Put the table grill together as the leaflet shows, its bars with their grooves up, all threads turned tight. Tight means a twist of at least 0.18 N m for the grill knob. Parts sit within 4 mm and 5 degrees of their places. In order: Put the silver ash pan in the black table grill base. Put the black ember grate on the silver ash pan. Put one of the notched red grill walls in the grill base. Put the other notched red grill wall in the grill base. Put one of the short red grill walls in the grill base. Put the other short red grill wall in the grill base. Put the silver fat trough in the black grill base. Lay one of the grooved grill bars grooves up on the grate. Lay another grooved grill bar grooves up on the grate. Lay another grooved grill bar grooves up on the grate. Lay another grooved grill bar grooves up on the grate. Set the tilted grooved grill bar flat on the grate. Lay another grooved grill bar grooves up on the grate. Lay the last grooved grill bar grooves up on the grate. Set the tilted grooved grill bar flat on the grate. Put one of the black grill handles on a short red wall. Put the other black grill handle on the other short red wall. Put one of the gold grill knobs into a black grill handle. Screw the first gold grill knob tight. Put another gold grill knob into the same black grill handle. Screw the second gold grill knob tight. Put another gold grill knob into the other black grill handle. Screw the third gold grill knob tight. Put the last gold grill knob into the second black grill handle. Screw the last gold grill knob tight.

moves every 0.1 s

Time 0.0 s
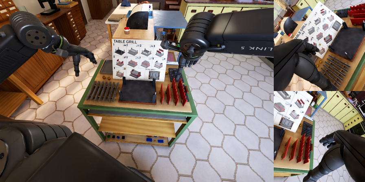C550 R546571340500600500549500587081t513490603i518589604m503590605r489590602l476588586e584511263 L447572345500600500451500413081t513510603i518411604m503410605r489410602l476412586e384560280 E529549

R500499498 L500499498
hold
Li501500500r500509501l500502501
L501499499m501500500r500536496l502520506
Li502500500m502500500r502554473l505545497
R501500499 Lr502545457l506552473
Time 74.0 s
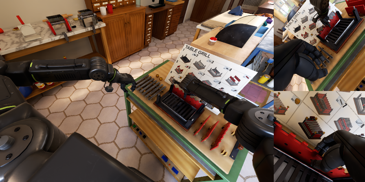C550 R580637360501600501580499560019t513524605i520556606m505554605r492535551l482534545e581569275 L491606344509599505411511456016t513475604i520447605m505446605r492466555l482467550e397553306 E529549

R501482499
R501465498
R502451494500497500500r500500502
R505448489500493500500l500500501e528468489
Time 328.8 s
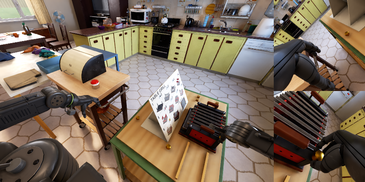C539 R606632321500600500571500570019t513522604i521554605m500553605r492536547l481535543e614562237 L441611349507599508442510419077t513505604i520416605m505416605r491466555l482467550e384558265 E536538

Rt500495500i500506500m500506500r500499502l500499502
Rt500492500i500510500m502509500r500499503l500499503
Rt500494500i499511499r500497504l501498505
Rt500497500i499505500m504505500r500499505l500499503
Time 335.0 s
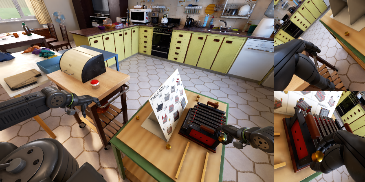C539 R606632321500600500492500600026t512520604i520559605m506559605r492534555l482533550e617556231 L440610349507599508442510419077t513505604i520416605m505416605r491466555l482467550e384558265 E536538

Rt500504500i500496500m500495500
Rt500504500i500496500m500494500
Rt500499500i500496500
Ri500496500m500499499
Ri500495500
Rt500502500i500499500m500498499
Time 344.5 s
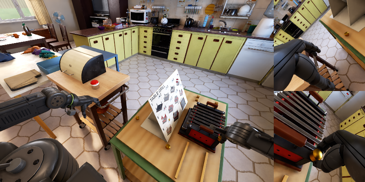C539 R606633321500600501571500570013t509526604i520554606m506549603r492536547l482535543e613560238 L440611349506599508442510419077t513505604i520416605m505416605r491466555l482467550e384558265 E536538

Rt513526489i499483494m499492496
Rt506511497i498493498m500498499
Rt499500500i498500500m500502501
Rt499499500i499501500m500502501
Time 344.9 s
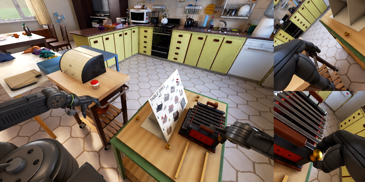C539 R606633321500600501572500570016t507524604i519555606m505550604r492536547l482535543e613560238 L440611349506599508442510419077t513505604i520416605m505416605r491466555l482467550e384558265 E536538

Rt501498500i499501500m500502500
R496499501500499500500t502498500i499502500m501503500
Rt502496500i499504500m501505500
Rt505491500i500510499m501512500r500498502l501498502
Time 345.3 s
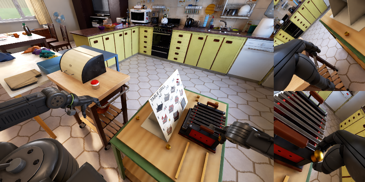C539 R606633321500600501571500570024t508520604i518558606m506555604r492536547l482535543e613560238 L440611349506599508442510419077t513505604i520416605m505416605r491466555l482467550e384558265 E536538

Rt506491500i501507499m500513500r500498505l501498504
Rt504495500i501504499r500499504l500499503
R500500498500499500500t502499501i501500500m499502501l500500502
R501500498500487500500r500500502l500500501
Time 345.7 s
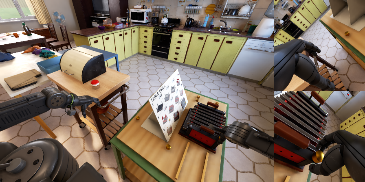C539 R606633321500600501571500571038t512514604i519564605m505566605r492534551l482533546e614560238 L440611349507599508442510419077t513505604i520416605m505416605r491466555l482467550e384558265 E536538

R501500498500471500500l500500501
R500499499500458500500t500501500l500500501e509492482 Le500500502
R500499498500453500500m500499500r500500502l500500501
R500499498500453501500l501500501
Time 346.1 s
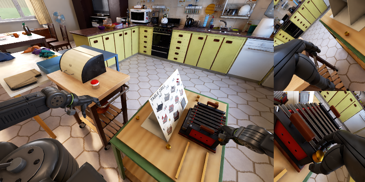C539 R605633321500600499529501596036t513515605i520564605m505564605r492534554l482533548e616557233 L440610349506599508442510419077t513505604i520416605m505416605r491466555l482467550e384557265 E536538

R501499498501455501500r500500502l501500501
R501498500502466501500l500500501
R501498500502481500500r500500501l500500502
hold
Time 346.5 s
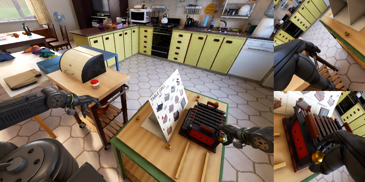C539 R606632321500600500493500600036t513515604i520564605m505564605r492534555l482533549e617555231 L440611349506599508442510419077t513505604i520416605m505416605r491466555l482467550e384557265 E536538

hold
R500499499
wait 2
Rt500505500i500495500m500495500
hold
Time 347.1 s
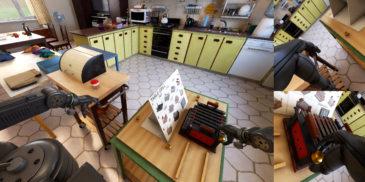C539 R606632321500600500492500600034t513516604i520563605m505563605r492534555l482533550e617555231 L440611349506599508442510419077t513505604i520416605m505416605r491466555l482467550e384557265 E536538

Ri500495500m500495500
Rt500504500i500495500m500495500
Rt500504500i500495500m500495500
Rt500504500i500495500m500495500
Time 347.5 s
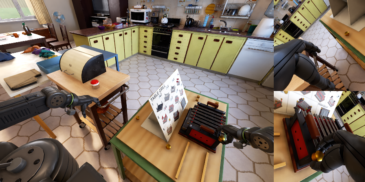C539 R606632321500600500492500600022t513521605i520556605m505556605r492534555l482533550e617555231 L440611349507599508442510419077t513505604i520416605m505416605r491466555l482467550e384557265 E536538

Rt500499500i500495500m500495500
Rt500499500i500495500m501500500
Rt500508498i500497499m500496498
Rt502522494i499492497m500491496r500500498l500500498
Rt503530488i498488495m499486494l501500498
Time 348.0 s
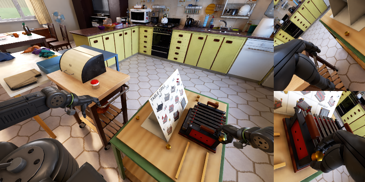C539 R606632321500600500492500600018t513522604i520552605m505554605r492534555l482533550e617555231 L440611349507599508442510419077t513505604i520416605m505416605r491466555l482467550e384557265 E536538

Rt502524491i498490496m499489495r500500497
Rm499487495l501500498
Rt502523491i498489496r500500498
Rt503526490i498488496m500486494r500500498l500500498
Rt504530488i498486495m500484493r500500498l500500498
Rt504531486i498485494m500484492r500500498
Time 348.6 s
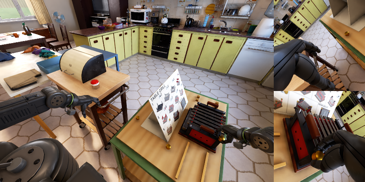C539 R606632321500600500492500600016t513524604i520551605m506554605r492534550l482533545e617556231 L440611349507599508442510419077t513505604i520416605m505416605r491466555l482467550e384557265 E536538

Rr500500498l500500498
R500499499500503500500r500500498e499496501
R500499499500509500500r500501498l500501499e498492504
R500499499500514500500
R500499499500517500500
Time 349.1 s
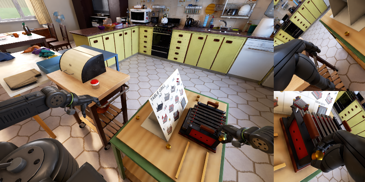C539 R606632321500600500501500600016t512524604i521551605m507554605r492534548l482534544e616553232 L440610349506599508442510419077t513505604i520416605m505416605r491466555l482467550e384557265 E536538

R500499499500518500500
R500499499500518500500t506531486i496487495m497482492r500501499l500501499
R501499499500518500500
R501499499501518500500t509531486m497481491
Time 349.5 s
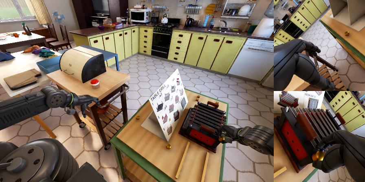C539 R605632321500600500522500598016t508524604i520551605m507555606r492535548l482535543e617554232 L441610349507599508442510419077t513505604i520416605m505416605r491466555l482467550e384557265 E536538

R502499499501518500500
R502499498500519500500t513531486r499501499e498502505
R502499498500519500500
R502499498500519500500t515532486
